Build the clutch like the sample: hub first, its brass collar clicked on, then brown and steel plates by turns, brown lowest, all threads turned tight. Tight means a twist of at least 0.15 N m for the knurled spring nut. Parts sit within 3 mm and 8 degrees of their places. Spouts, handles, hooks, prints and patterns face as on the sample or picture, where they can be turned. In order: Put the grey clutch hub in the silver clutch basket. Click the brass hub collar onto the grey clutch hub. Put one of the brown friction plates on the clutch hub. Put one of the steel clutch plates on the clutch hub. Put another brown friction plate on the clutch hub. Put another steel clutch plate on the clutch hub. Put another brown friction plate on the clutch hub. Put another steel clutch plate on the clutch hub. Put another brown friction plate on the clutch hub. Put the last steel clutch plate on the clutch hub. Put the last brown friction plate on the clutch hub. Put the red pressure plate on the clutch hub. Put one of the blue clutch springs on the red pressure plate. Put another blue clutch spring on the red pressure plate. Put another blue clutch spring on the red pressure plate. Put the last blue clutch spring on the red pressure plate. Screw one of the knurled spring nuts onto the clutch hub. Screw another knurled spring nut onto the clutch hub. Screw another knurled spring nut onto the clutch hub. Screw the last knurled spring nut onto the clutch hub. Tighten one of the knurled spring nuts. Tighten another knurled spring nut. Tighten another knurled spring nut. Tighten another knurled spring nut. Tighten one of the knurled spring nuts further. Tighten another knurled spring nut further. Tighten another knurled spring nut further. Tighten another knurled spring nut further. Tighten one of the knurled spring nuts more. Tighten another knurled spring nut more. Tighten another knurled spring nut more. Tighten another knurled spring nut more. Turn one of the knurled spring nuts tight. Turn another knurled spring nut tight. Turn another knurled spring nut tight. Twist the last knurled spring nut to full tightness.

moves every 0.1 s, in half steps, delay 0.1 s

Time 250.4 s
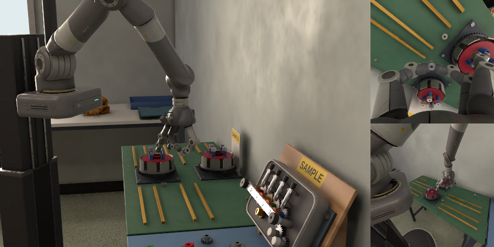C513 R494614646501600499427501568014t500479658i530601674m500517660r470600674e443472602

R442474571502458502500
R447484561500462502500
R456502550500468502500
R471514537500474502500
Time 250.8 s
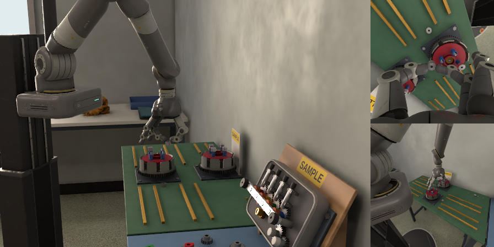C513 R481609661501600500409501542014t500479658i530601674m500517660r470600674e441466609

R486518519500484500500
R493514509502492500500
hold
hold
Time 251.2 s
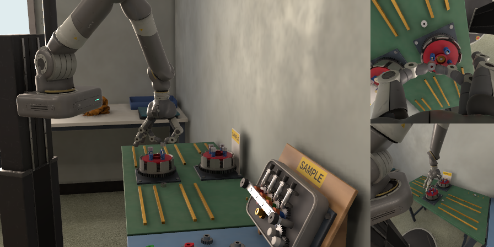C513 R477613666500600500404500529014t500479658i530601674m500517660r470600674e445467612

hold
hold
hold
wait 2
R500506500
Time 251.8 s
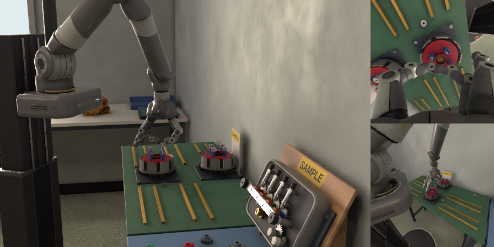C513 R477613666500600500404500529014t500479658i530601674m500517660r470600674e445467612

R500510498
R502514498
R502516498
R500514498
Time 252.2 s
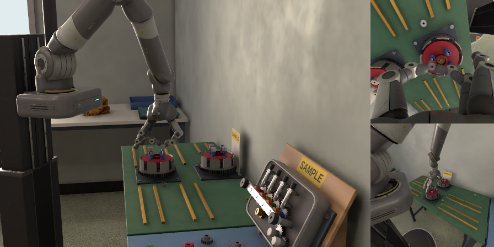C513 R477615666500600500404500529014t500479658i530601674m500517660r470600674e446468612

R500512498
hold
hold
hold
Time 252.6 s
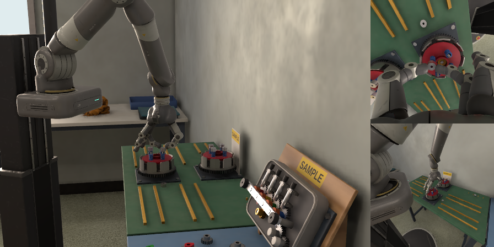C513 R477617666500600500404500529014t500479658i530601674m500517660r470600674e448470612

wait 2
R498502500
R498504500e504506496
R498506500e506508496
R500508498
R500508498
